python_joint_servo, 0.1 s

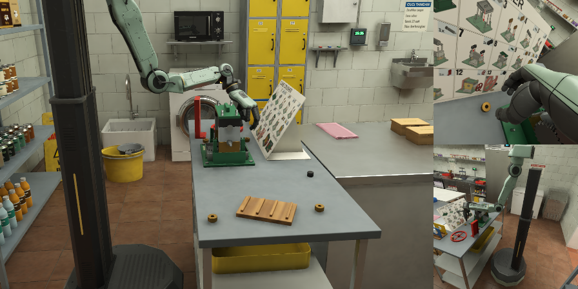R joints -27 14 83 -35 -85 71, 605 145 942, 0 0 -100, 72 -70 0, 48, tips 19 23 149, 31 90 150, 8 90 150, -13 48 80. Torso joints 840. Base. Camera 351 -1577 1460, 6 94 -33, 100 -7 0
arm.servo_j([-0.473, 0.238, 1.454, -0.610, -1.478, 1.232])
arm.gripper.move(0.048)
arm.move_thumb(0.019, 0.023, 0.149)
arm.move_index(0.031, 0.090, 0.150)
arm.move_middle(0.008, 0.090, 0.150)
arm.move_ring(-0.013, 0.048, 0.080)
torso.move(0.840)
base.move(0.000, 0.000, 0.000)

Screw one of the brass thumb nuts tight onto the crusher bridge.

arm.servo_j([-0.491, 0.237, 1.385, -0.614, -1.443, 1.310])
arm.move_thumb(0.020, 0.023, 0.149)
arm.move_index(0.031, 0.089, 0.150)
arm.move_middle(0.008, 0.089, 0.150)
arm.move_ring(-0.013, 0.049, 0.079)
